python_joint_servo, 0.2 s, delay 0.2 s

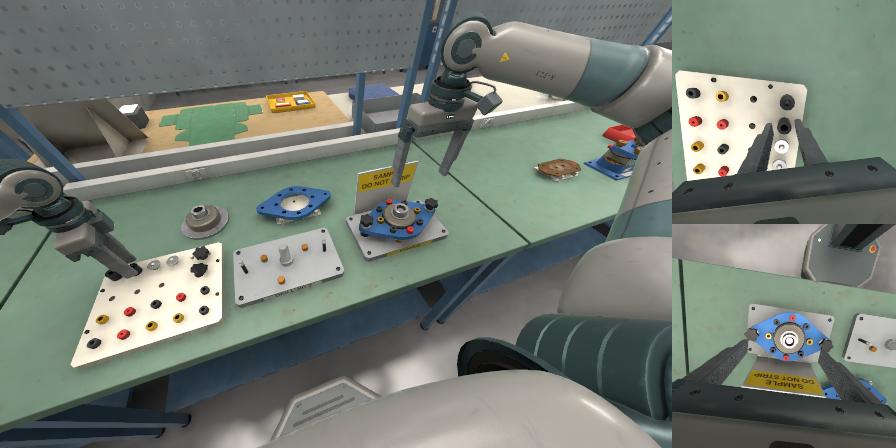R joints 115 65 -99 116 -75 98 -129, 500 -377 195, 1 0 -100, 0 100 0, 128. L joints 94 58 -99 103 91 -84 -30, 588 373 33, 0 0 -100, 97 25 0, 39. Torso joints 673. Base. Camera 130 -26 527, 63 -22 -74, -33 -95 0
right.servo_j([2.003, 1.141, -1.722, 2.028, -1.310, 1.704, -2.250])
right.gripper.move(0.128)
left.servo_j([1.634, 1.013, -1.726, 1.797, 1.580, -1.462, -0.532])
left.gripper.move(0.039)
torso.move(0.673)
base.move(0.000, 0.000, 0.000)

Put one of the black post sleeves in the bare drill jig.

left.servo_j([1.615, 1.012, -1.729, 1.795, 1.566, -1.445, -0.532])
base.move(0.000, 0.000, -0.001)
